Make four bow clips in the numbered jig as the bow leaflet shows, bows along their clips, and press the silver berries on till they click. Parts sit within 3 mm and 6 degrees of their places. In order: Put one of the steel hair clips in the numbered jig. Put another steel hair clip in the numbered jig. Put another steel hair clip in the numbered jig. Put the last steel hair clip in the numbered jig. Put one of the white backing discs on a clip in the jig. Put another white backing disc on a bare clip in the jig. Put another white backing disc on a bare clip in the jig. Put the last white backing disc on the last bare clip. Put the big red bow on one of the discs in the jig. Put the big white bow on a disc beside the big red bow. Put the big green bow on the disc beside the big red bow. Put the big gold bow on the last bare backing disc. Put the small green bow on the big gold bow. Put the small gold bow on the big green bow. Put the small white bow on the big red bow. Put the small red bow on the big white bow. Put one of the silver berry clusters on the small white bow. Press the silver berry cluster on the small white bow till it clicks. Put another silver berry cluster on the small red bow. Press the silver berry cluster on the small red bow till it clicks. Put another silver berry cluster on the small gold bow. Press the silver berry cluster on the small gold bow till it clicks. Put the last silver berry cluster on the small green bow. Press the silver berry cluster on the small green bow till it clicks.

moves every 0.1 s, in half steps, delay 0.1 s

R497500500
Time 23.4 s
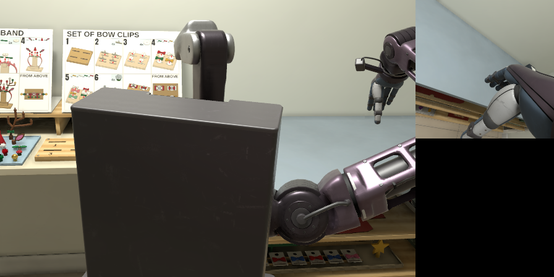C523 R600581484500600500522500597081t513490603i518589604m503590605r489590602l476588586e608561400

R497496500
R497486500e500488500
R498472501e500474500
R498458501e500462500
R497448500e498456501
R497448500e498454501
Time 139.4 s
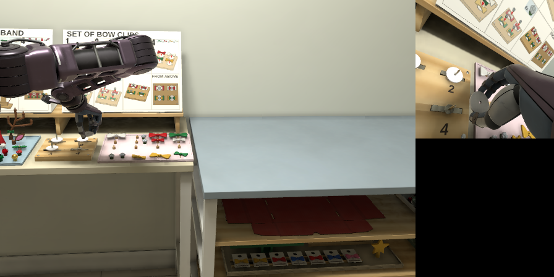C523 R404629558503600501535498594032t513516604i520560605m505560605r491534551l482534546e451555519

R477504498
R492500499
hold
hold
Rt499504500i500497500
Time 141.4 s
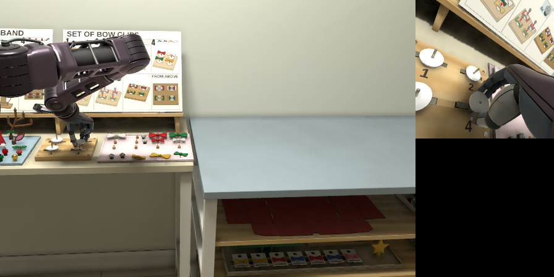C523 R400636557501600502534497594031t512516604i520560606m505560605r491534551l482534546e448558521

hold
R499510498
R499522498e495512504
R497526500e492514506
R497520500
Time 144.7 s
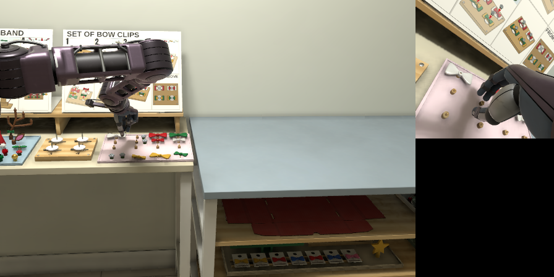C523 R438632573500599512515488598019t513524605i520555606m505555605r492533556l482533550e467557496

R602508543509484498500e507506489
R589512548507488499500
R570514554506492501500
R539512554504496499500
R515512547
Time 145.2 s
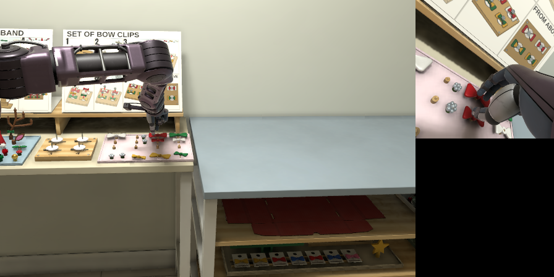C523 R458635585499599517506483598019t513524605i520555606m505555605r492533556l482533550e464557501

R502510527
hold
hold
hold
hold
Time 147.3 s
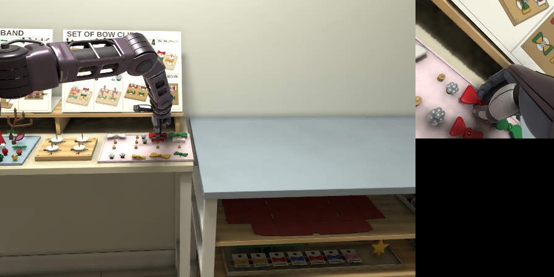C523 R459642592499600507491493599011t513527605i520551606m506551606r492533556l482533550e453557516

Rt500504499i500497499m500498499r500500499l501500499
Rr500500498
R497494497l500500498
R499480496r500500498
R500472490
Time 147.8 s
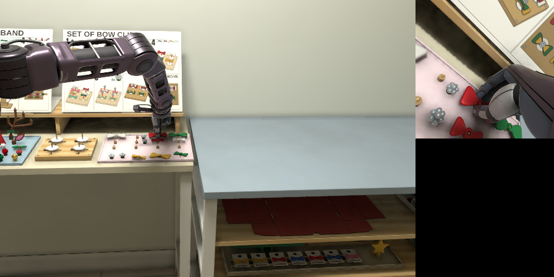C523 R458640592499600507491493599010t513527605i520549606m506551606r492533554l482533548e454556516

R499470483
R500478482
R500486490
hold
hold
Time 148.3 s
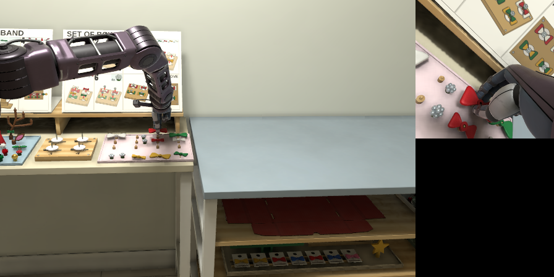C523 R459636589499600507491493599010t513527605i520549606m506551605r492533553l482533548e456552512

hold
R482498494
R467496491
R461494493501500502500
R475496498
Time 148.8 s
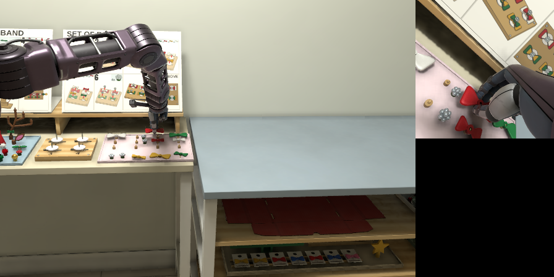C523 R454636588498600507490493599010t513527605i520549606m506551605r492533553l482533548e456550512

Rt501504498r500501499l501501499
R496498498
hold
hold
hold
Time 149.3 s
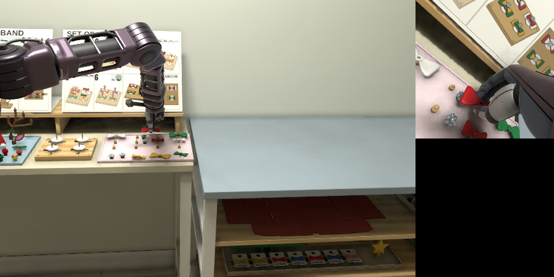C523 R453636588498600507491492599010t513527604i520549606m506551605r492534552l482534547e456550512

hold
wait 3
R499496498513500500500
R499492496525500502500
R496490493534500503500
R492488491534500503500
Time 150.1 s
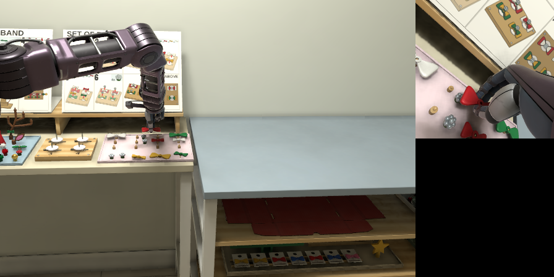C523 R453635588497598518491482598010t513527604i520549606m506551605r492534552l482534547e460552508

R472488484523500502500e518506472
R448488475e510490481
R421486461503500500500e505480488
R404486452e504478489
R391482450496500498500e497476500
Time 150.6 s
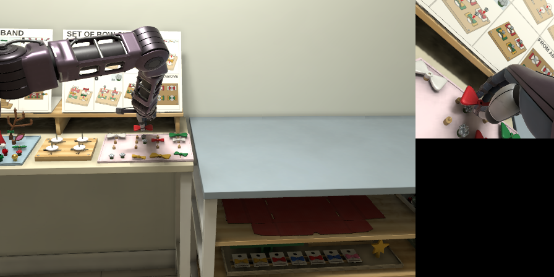C523 R442632583496595531491469595010t513527604i520549606m506551605r492534552l482534547e462549503

R388482455493502498500e487478516
R384486469486504496500e472480538
R381488484481506495500e456486560
R378490494478508495500e443492570
R377490495478508495500e441502570
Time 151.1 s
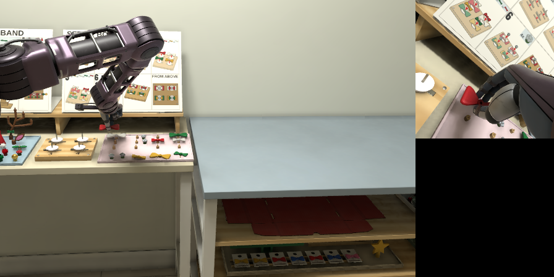C523 R414628574499598522494478597010t513527604i520549606m506551605r492534552l482534547e454545514

R376490494479506494500e437516568
R377488495481506495500e434518565
R386494493487504497500e430516560
R397500494e430512553
R424508495
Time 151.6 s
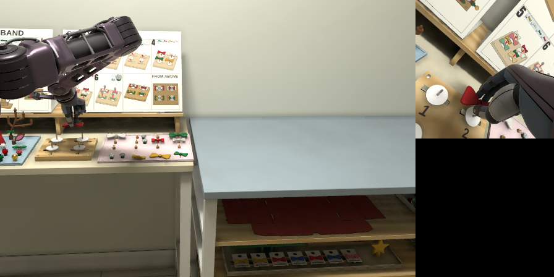C523 R385626572504600507498493600010t513527604i520549606m506551605r492534552l482534547e437549529

R448512496500500500500
R472510497
hold
hold
hold
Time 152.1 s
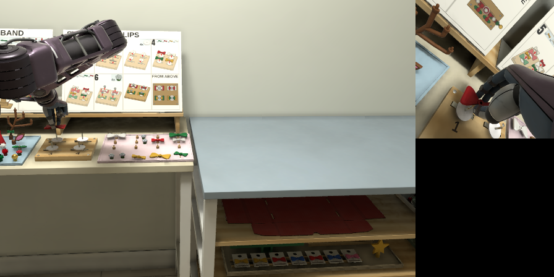C523 R376628572504600507498493600010t513527604i520549606m506551605r492534552l482534547e432551533

hold
hold
R500500500
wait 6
R497508497504500502500
R496516495507500502500
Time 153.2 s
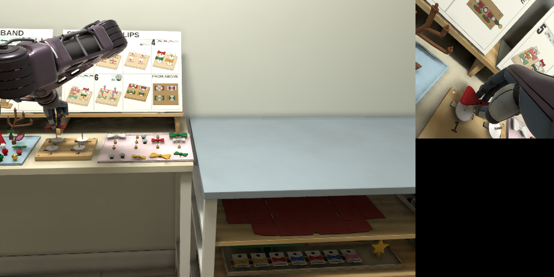C523 R376629572504600507498493600010t513527604i520549606m506551605r492534552l482534547e432552532

R496520495507498502500
R496518498504498502500
R497516500
R500512500
R501508502
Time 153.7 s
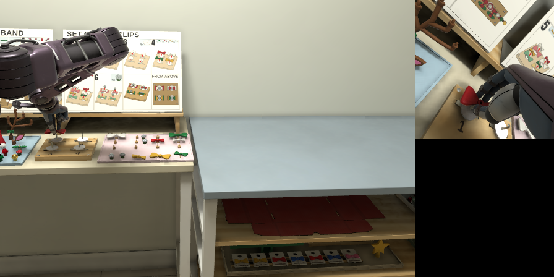C523 R376633572502599511498489599010t513527604i520549606m506551605r492534552l482534547e433557532

R501506502
R498504501
R497504500
hold
hold
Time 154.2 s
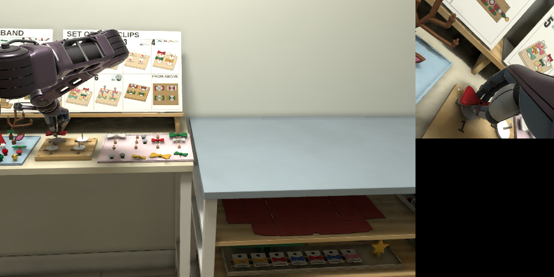C523 R376635572502599511498489599010t513527604i520549606m506551605r492534552l482534547e433558532

hold
R499506498501500502500e497502503
R499514498
R497518497
R497514500
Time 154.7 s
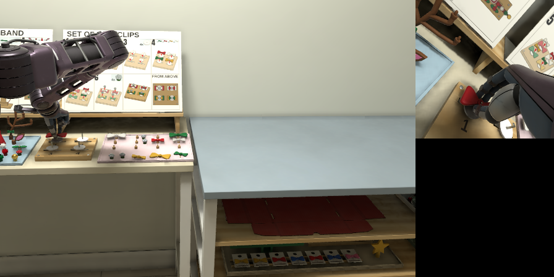C523 R376637572501599511498489599010t513527604i520549606m506551605r492534552l482534547e432559533

R497508500
hold
hold
hold
Rt500502500i500499500
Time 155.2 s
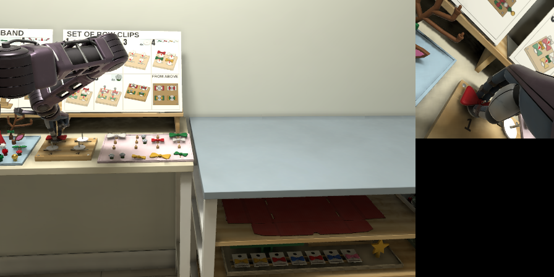C523 R376638572501599511498489599010t513527604i520549606m506551605r492534552l482534547e432560533

Rt500501500i500499500m500499500
Rt500498500i500502500m500502500
Rt500496500i500505500m500505500
Rt500496500
Rt500498500i500506500m500504500r500500501l500500501
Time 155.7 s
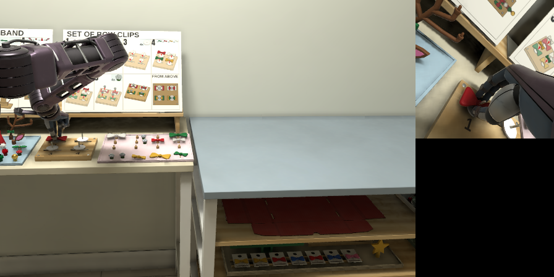C523 R376638572501599511498489599018t513523604i520553606m506555605r492534552l482534547e432560533

Ri500503500r500500502
Rl500500501
Rl500500501
Rr500500501
Rl500500501
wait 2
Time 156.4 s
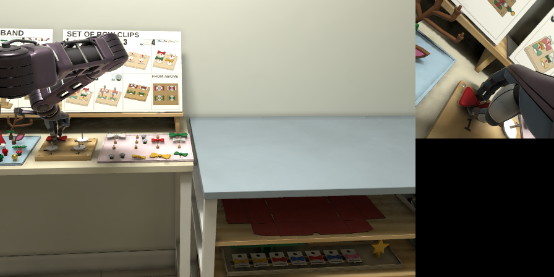C523 R376638572501599511498489599021t513523604i520556606m506557606r492534555l482534549e432560533

R511478501i499499499m500498499l500499501
R529460507
R561462517503498500500i500499500m500499500e551462468
R587480524504496502500e573480450
R607490529504494502500e583496437
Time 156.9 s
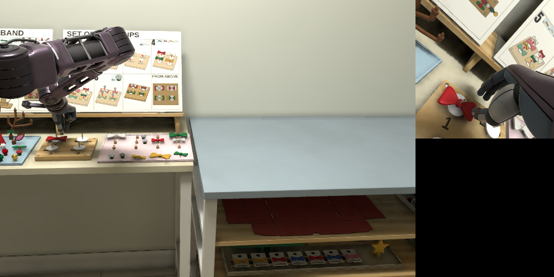C523 R387632575501599513497487599020t513523604i520555605m506555605r492534555l482533550e441554527

R611494528504494502500e579510430
R615494530506494501500e572512430
R609494529506494501500
R603496527
R589510523503496500500
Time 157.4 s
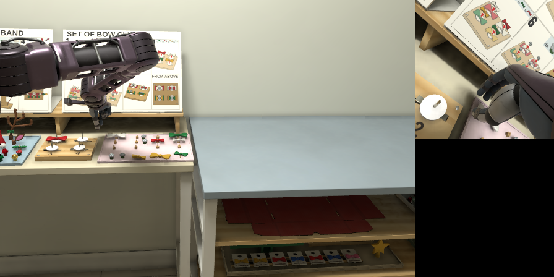C523 R414631583499599516492484598020t513523604i520555606m506555605r492534555l482533550e457555512

R560522516e518526478
R530534509
R508526504
hold
R496500498
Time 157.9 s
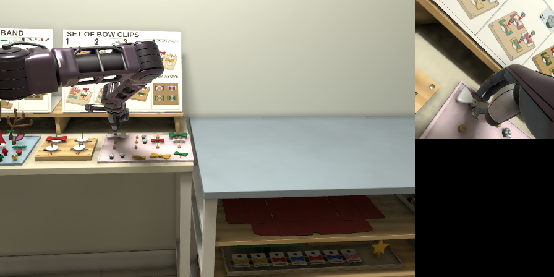C523 R423636586499599517491483598020t513523604i520555606m506555605r492534555l482533550e459560509

hold
hold
R497504505
R497510513500498500500
R497514515
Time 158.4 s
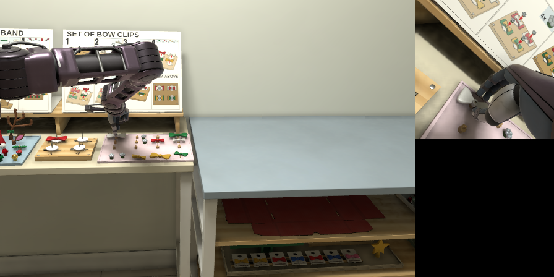C523 R423637586498599517490483598020t513523604i520555606m506555605r492534555l482533550e458561510

R497512513500498500500
R496512508494498499500
R497512503489500499500e484490521
R497510503486500499500e482486522
R498508501486500499500e487492516
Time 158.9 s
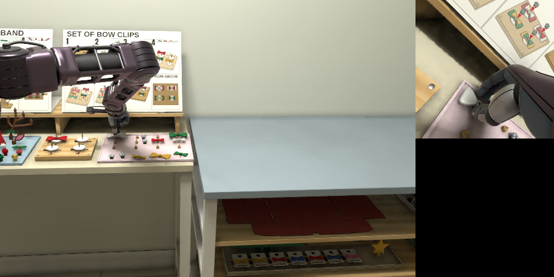C523 R423641588499599511489489599020t513523604i520555606m506555605r492534555l482533550e455560514

Re492492509
R499502498
hold
hold
hold
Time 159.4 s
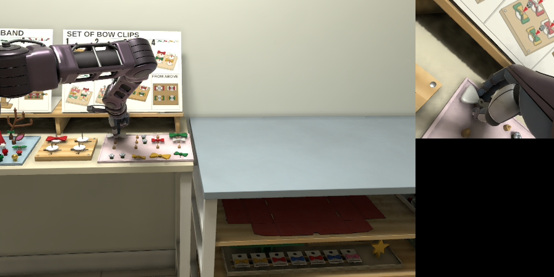C523 R423642588499600507489493599020t513523604i520555606m506555605r492534555l482533550e454560516

Rt500504500i500494500m499495500
hold
Rt500504500i500494500m500495500
Rt500504500i500498499m500500499
Rt500504500m500500499
Rt500502499i499496499m500497499
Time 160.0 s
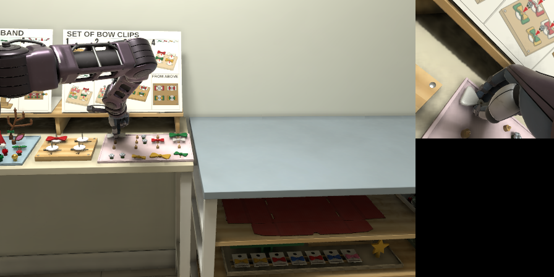C523 R423642588499600507489493599011t513527605i521550605m505552605r492534555l482533550e454560516

R499492498r500500499l501500499
R499480496r500500498l501500498e510498490
R498472488
R499472480i500498499
R500478482
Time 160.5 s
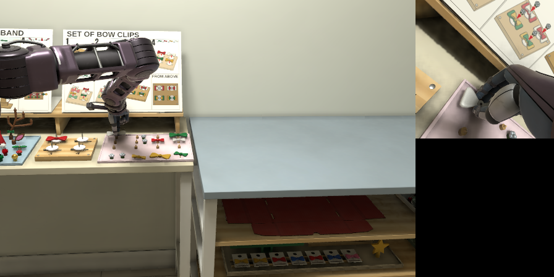C523 R423637586499600507489493599010t513526604i520548605m506550605r492534553l482533548e456558513

R500488490
hold
hold
hold
R475492492499504498500
R451484481499506498500
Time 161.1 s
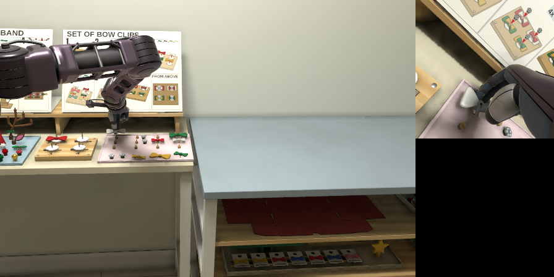C523 R423636585499600507489493599010t513526604i520548605m506550605r492534553l482533548e457557512

R422476471499512496500
R408472464498514494500
R408472464498516494500
R418476469496514495500
R436484475497510497500e470494533
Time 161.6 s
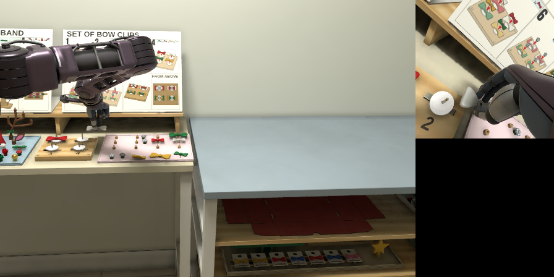C523 R404630578503600505500495600010t513526604i520548605m506550605r492534553l482533548e452558518

R455492483e475492523
R477498491
hold
hold
hold
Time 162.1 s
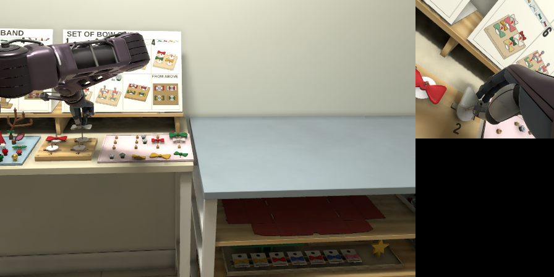C523 R397629575504600504503496600010t513526604i520548605m506550605r492534553l482533548e449557521

hold
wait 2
R497508500499502498500
R497516500497502500500
R496520498497502500500
R499518498
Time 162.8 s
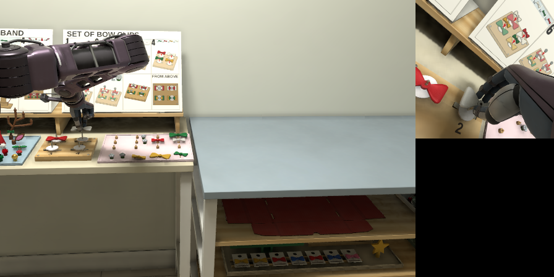C523 R397631575504600503504497600010t513526604i520548605m506550605r492534553l482533548e448559522

R499514498
R500510503
R500508503
R500506503
R499504498
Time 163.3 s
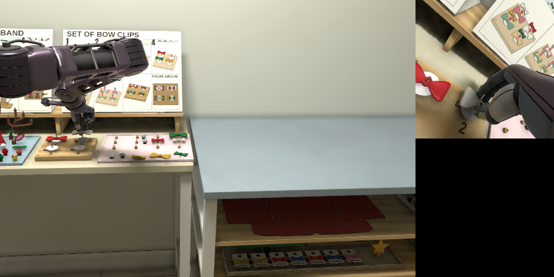C523 R397634575505600503504497600010t513526604i520548605m506550605r492534553l482533548e448561522

R499504498
hold
hold
hold
R496506498499500498500
R496514498
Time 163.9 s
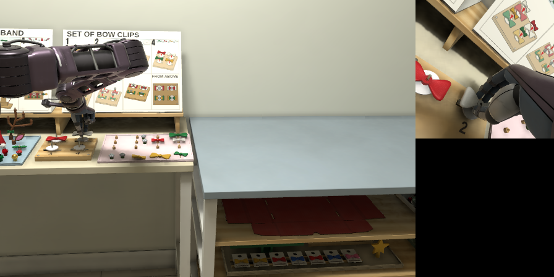C523 R397635575505600503504497600010t513526604i520548605m506550605r492534553l482533548e447561522

R497518500
R497514500
R499508498
hold
hold
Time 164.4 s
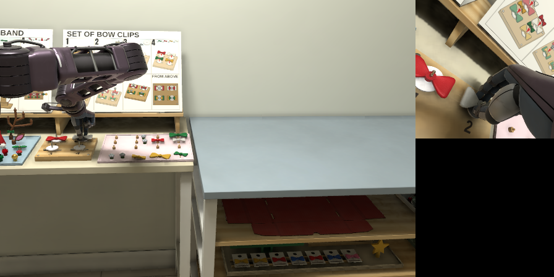C523 R397638575505600502504498600010t513526604i520548605m506550605r492534553l482533548e447564522

hold
Rt500502500i500499500m500499500
Rt501500500i500501500m500499500
Rt500498500i500502500m500502500
Rt500496500i500505500m500505500
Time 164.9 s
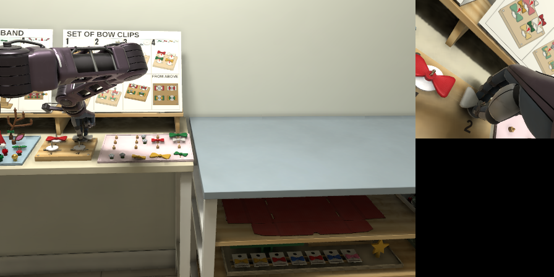C523 R397638575505600502504498600011t513525604i520548605m506550606r492534553l482533548e447564522

Rt500496500i500504500
Rm500503500
hold
Rt500501500i500503500m500501500r500500501l500500501
Ri500503500r500500502
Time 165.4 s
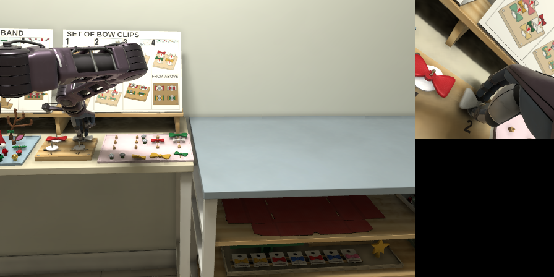C523 R397638575505600502504498600020t513521604i520553605m506555605r492534553l482533548e447564522

Rl500500501
hold
hold
hold
hold
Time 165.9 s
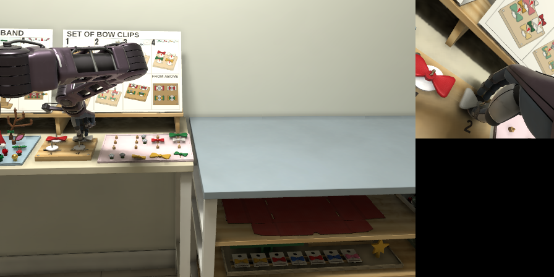C523 R397638575505600502504498600021t513523604i520556605m506556606r492534555l482533549e447564522

R507480502t500501500i500499500m500499500l500500501
R524464504e515468487
R556468511501498502500e533464470
R584486514504498502500e544478456
R602500517504498502500
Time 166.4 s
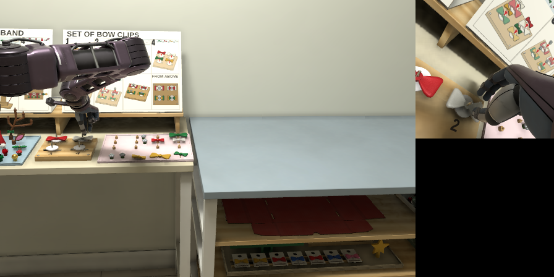C523 R404634577505600503503497600019t513523604i520555605m506555605r492534555l482533550e453558517

R608502518506498501500
R607502520507496502500
R606502519507496502500e531496456
R606502519507496502500e525498461
R606504519507496502500e520502468
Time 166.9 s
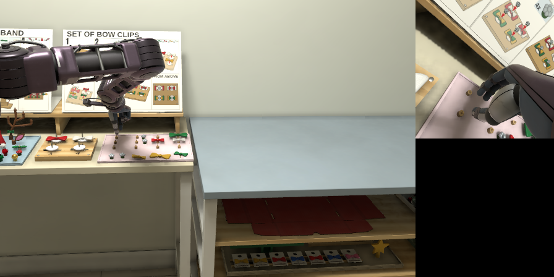C523 R431634582502600508501492600019t513523604i520555605m506555605r492534555l482533550e461557506

R606506516507496502500e515504474
R602504517507498502500e509504485
R580502515506498501500e502502499
R556500511e498494507
R539500507503498500500
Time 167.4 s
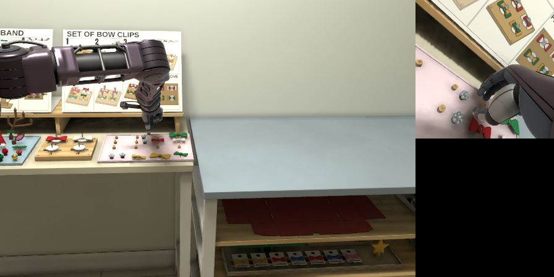C523 R455636586500599513498487599019t513523604i520555605m506555605r492534555l482533550e463558503

R538500508503498500500
R542498510504500499500e502516499
R555496514504500499500
R572502508503498503500
R570500507
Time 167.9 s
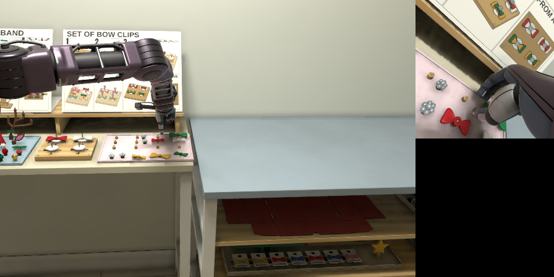C523 R467636589500599515498485599019t513523604i520555605m506555605r492534555l482533550e463566502

R552502506503498500500
R528500506
hold
hold
hold
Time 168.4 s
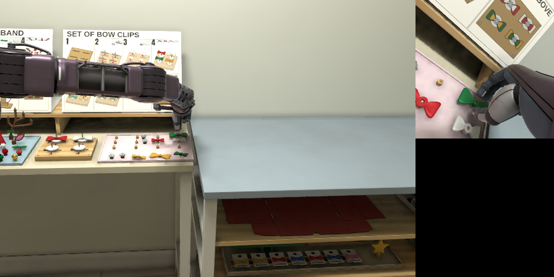C523 R477636591499599516497484599019t513523604i520555605m506555605r492534555l482533550e462573502

hold
hold
R496496498
hold
hold
R497498500
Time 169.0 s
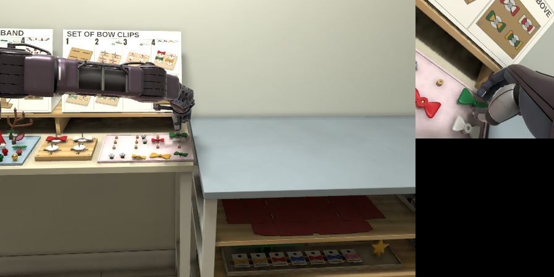C523 R476636591499599517497483599019t513523604i520555605m506555605r492534555l482533550e463572501

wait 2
R497506505500504500500
R497512513501506502500
R497514515501506502500
R497512513500504500500
R498512507494502499500
